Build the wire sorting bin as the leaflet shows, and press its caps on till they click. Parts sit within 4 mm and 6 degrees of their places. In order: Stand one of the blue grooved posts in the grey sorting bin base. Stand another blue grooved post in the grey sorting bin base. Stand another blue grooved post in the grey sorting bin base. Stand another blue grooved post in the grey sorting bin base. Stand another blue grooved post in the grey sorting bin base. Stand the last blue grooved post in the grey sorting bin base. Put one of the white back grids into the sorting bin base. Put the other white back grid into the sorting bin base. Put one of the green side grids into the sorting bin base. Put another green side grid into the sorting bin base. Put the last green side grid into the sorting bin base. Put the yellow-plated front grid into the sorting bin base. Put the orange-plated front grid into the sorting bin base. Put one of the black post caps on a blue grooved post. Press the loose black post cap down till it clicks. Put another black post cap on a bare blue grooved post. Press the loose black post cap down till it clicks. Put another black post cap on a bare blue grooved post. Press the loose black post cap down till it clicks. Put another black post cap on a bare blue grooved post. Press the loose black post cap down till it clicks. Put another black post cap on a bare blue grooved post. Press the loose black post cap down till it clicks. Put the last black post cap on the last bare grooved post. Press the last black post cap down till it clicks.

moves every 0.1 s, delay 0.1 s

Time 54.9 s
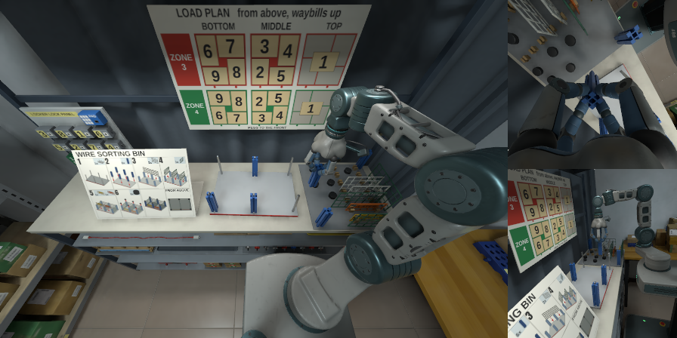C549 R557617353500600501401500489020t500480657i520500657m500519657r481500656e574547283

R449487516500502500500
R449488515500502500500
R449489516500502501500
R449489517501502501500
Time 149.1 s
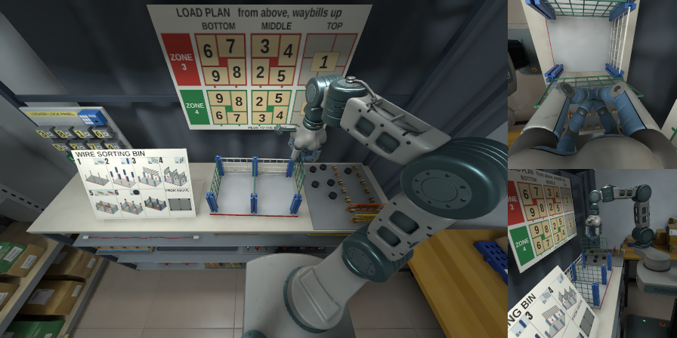C549 R541611358500599512573492568000t500492654i509500655m500510656r491500655e571547285

R500504500i486503492m503483489r508503496
R500503500t501511493i486503492m503483489r508503496
R500502500t501511493i486503492m503483489r508503496
Rt501511493i486503491m503483489r508503496
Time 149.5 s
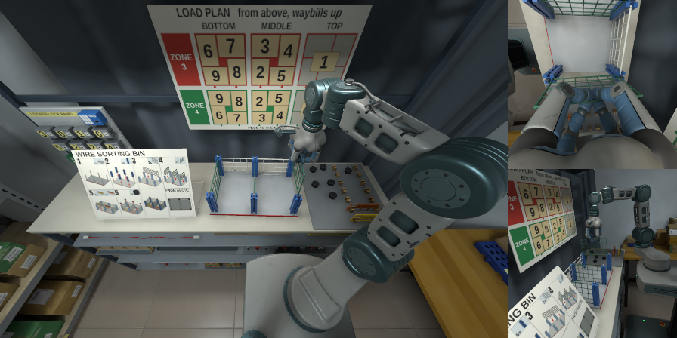C549 R541613358500599511573492568000t500492654i509500655m500510656r491500655e570547285

Rt501511493i486503491m503483489r508503496
Rt501511493i486503491m503483489r508503496
Rt501511493i486503492m503483490r508503496
Rt501511493i486503492m503483490r508503496
Rt501511493i486503492m503483490r508503496
Rt501511493i486503492m503482489r508503496
R500501499t501511493i486503492m503482489r508503496
R500509497t501511493i486503492m503482489r508503496
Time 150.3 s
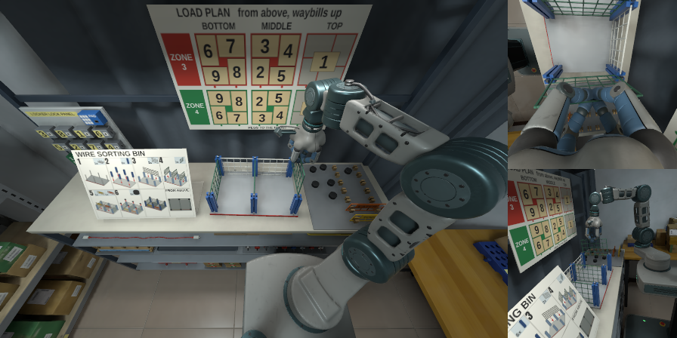C549 R541613358500599511573492568000t500492654i509500655m500510656r491500655e571547285

R500520495t501511493i486503491m503482488r507503496
R500531495t501511493i486503491m503482488r507503496
R500539497t501511493i486503492m503482489r508503496
R500543499t501511493i486503492m503484490r508503496
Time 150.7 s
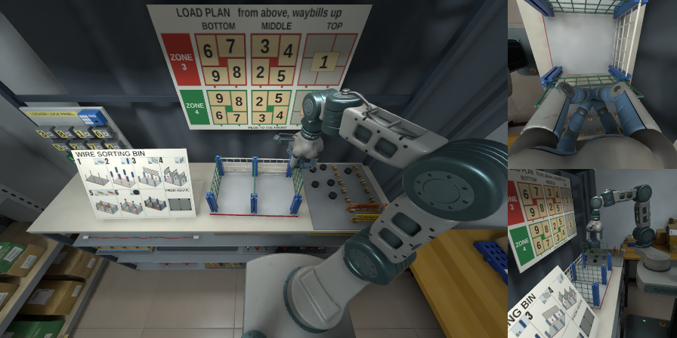C549 R541621357501599512573492568000t500492654i509500655m500510655r491500655e571547285

R500542500t501511493i486503492m503484490r508504496
R500533500t501511493i486503492m503483490r508504496
R500522499t501511493i486503492m503483489r508504496
R500510499t501511493i486504492m503483490r508504496
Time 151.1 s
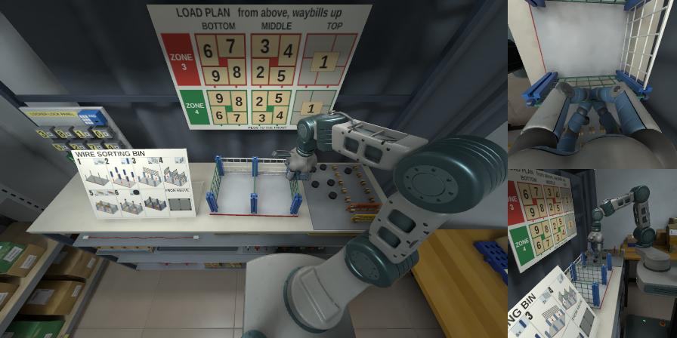C549 R541638357501599511573492568000t500492654i509500655m500510655r491500655e569548288

Ri486504492m503482489r508504496
Ri486504491m503483489r508504495
Ri486504492m503483489r508504495
Ri487504492m503483489r508504495
Ri487504492m503483490r508504496
Ri487504492m503483490r508504496
Ri487504492m503483490r508504496
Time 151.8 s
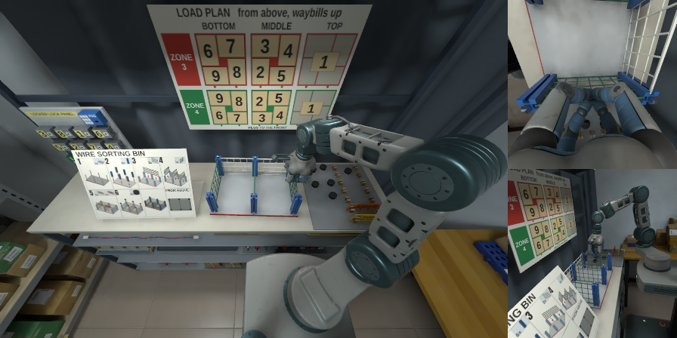C549 R541640357500599512573492568000t500492654i509500655m500510656r491500655e569548289

Rt500508495i490503494m502487492r506503497
Rt500503498i497501498m501495497r502501499
Rt500499500i501500500m500501500r499500500
Rt500497500i503500500m500503500r497500500
Rt500495500i505500500m500505500r495500500
Rt500491502i508500501m500508501r492500501
Ri508500502r493500502
Rt500494503r495500502
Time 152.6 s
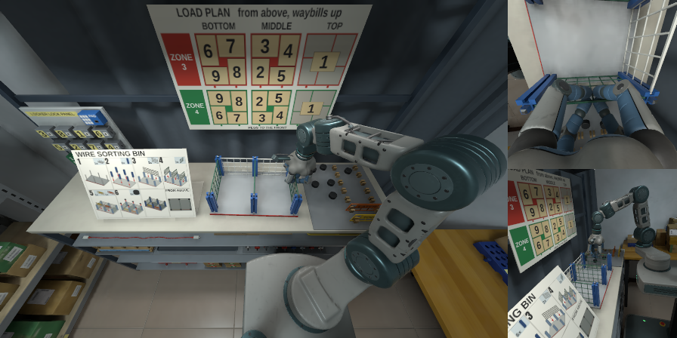C549 R541640357500599512573492568013t500484655i516500656m500517656r484500656e569548289

R500498500r497500501
R501489500t500498501
R503478499500498500500m500501500
R513475494499492499500
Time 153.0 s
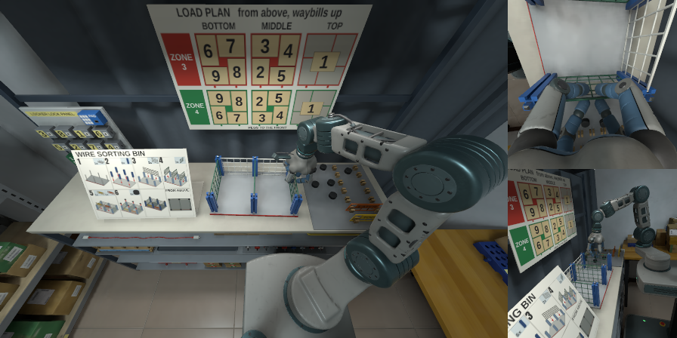C549 R542637357500599512573492568021t500480657i520500657m500520657r480500657e570548288

R523479489499486498500
R530488486498483498500
R532497485498482498500
R532502486498481497500
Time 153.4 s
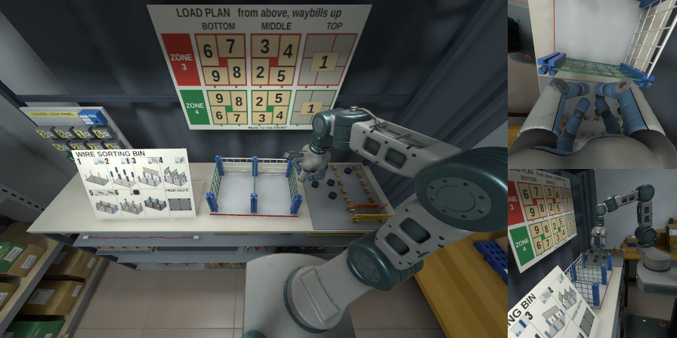C549 R551630352500599510557492581022t500480657i520500657m500520657r480500657e574547281

R532503486498481497500
R532503486498481498500
R532502486498481498500
R532503485498481498500
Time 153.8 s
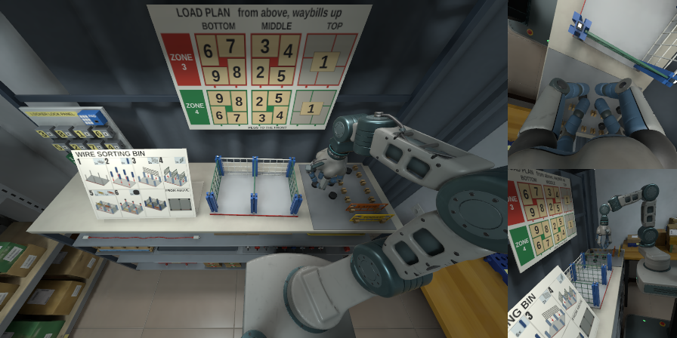C549 R565631346501600508532492594022t500480657i520500657m500520657r480500657e577546273

R531503486498481498500
R532502486498481498500
R532502486498481498500
R532503486498481499500
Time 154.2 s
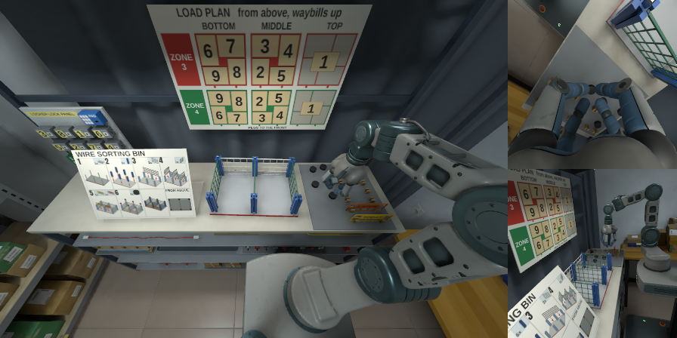C549 R578632339501600506504494600022t500480657i520500657m500520657r480500657e579546267

R531503486499481499500
R531502486499481499500
R532502485498481499500
R532503485498481499500
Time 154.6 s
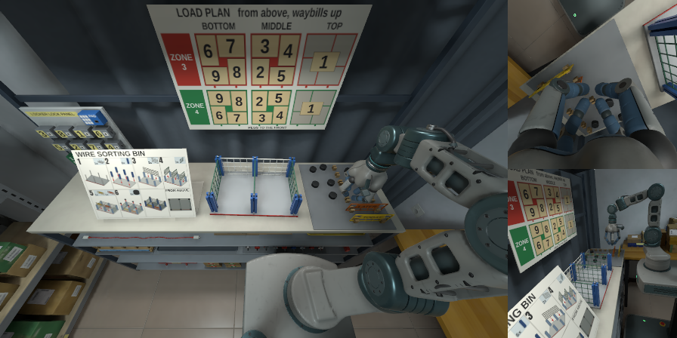C549 R592633333501600504477496597022t500480657i520500657m500520657r480500657e580546263

R532503486499481499500
R532502486499481500500
R532502486498481500500
R531502487498482499500
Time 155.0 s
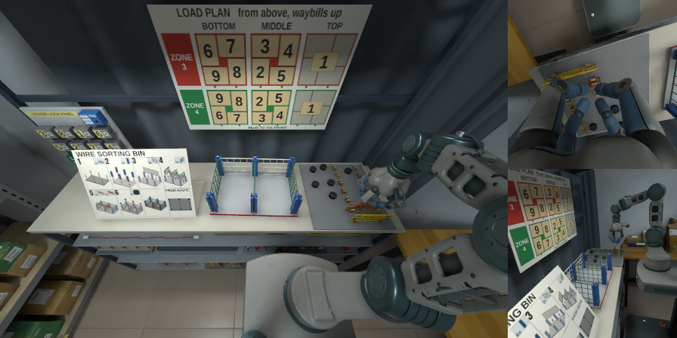C549 R605634327500600502451498587022t500480657i520500657m500520657r480500657e581546261

R529502487499483499500
R522502490499486500500
R516502492499490500500
R508501497500495499500
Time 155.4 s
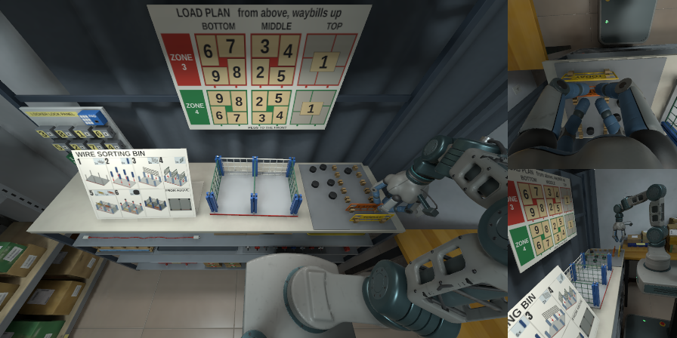C549 R616635322499600500432499574022t500480657i520500657m500520657r480500657e584547261

R503500499500498499500
hold
hold
hold
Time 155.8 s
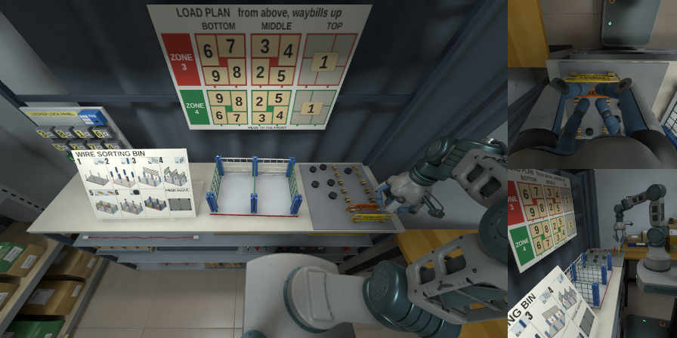C549 R618635321500600500430500571022t500480657i520500657m500520657r480500657e584547261

hold
hold
R500509500500501500500
R500519500500502500500
R500529501e507504507
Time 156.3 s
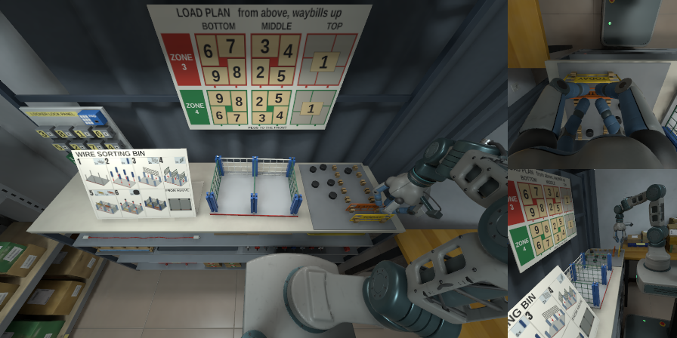C549 R618638321500600500431500572022t500480657i520500657m500520657r480500657e584547262

R499535501500501498500
R499533500500500497500
R499527501501500496500
R500521500501500497500
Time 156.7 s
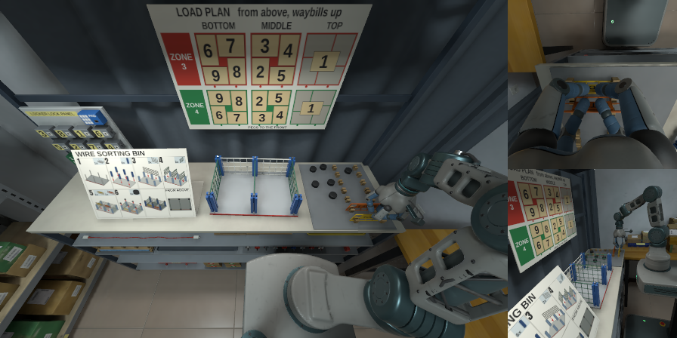C549 R618651321503600499431502573022t500480657i520500657m500520657r480500657e587548266

R500516499t500505500i496500500m500496500r504500500
R500509500
R500503501500499500500t500505500i496500500r504500500
Rt500505500i496500500m500496500r504500500
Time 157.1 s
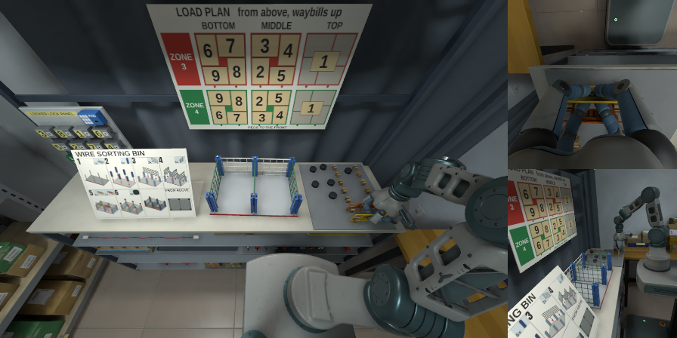C549 R618657321505600500431503572014t500484657i516500657m500517657r484500657e588549269

Rt500505500i496500500m500496500r504500500
Rt500503500i495500500m500496500r502500500
Ri499500500m500499500
R500498500t500508495i490500494m500489494r511500494
R500488500500500502500t500515491i479500487m500479487r522500487
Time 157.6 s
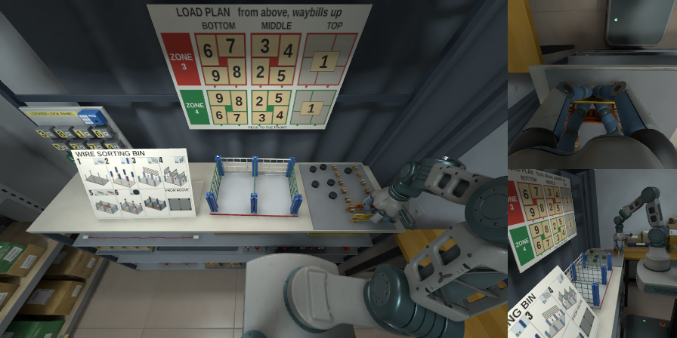C549 R618657321505600500431503572009t500487658i514500658m500515658r485500658e588549269

R499475500500500504500t500520488i472500481m500472481r529500481
R495461500i474500482
R488454501500500502500t500518489
R473458502i475500483m500475483r526500482
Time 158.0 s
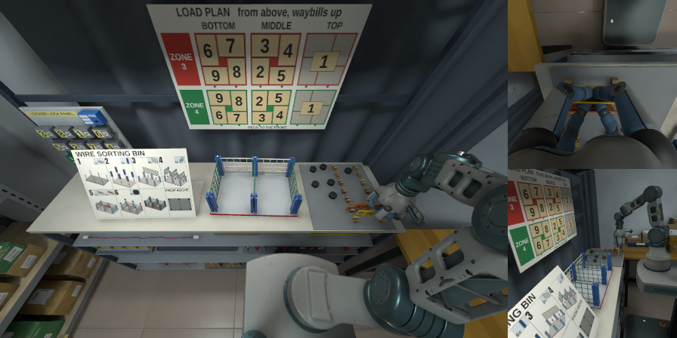C549 R616645321501600500431500572004t500489657i511500656m500512656r488500656e584547263

R460467503
R450477504
R446483505
R445486505
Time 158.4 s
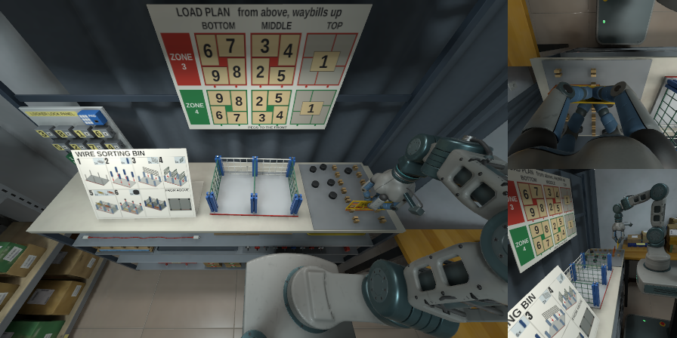C549 R602633323501600501431500572004t500489657i511500656m500512656r488500656e580546257

R445486505
R444486505
R444487505
R444488505
